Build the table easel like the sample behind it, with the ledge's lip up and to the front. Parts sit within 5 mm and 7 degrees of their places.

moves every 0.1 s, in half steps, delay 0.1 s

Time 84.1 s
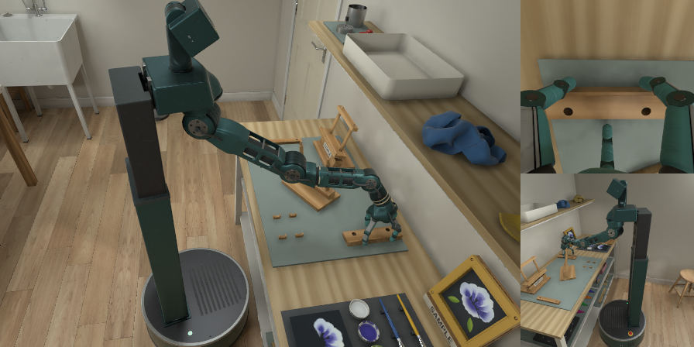C541 R620746456502599487405506532106t500439652i554531653m446531652e536685476

hold
R500502500
hold
hold
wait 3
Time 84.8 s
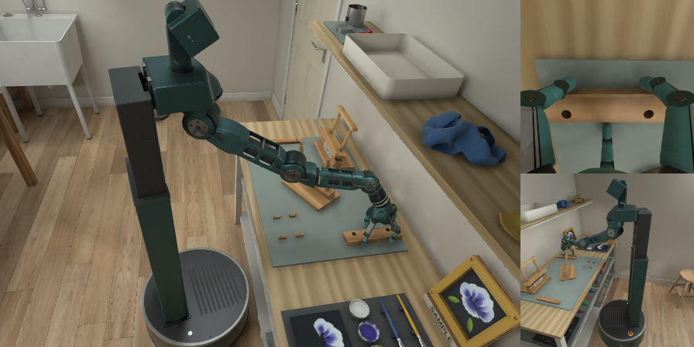C541 R620748456503599487405507532106t500439652i554531653m446531652e536685476

R500500502
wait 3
Rt500520500i483490500m515491500
hold
Ri484491500
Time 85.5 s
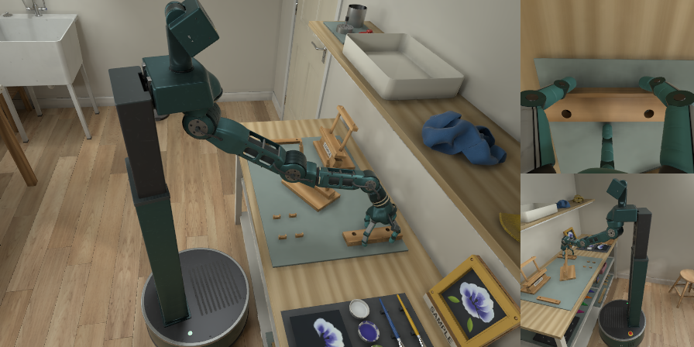C541 R620748457503599487405507532100t500442653i551529653m449530653e536685476

Rt500508499
Rt500511498i492495499m509495500
Rt500514497i489494498m513493499
Rt500515496i488493497m516491498
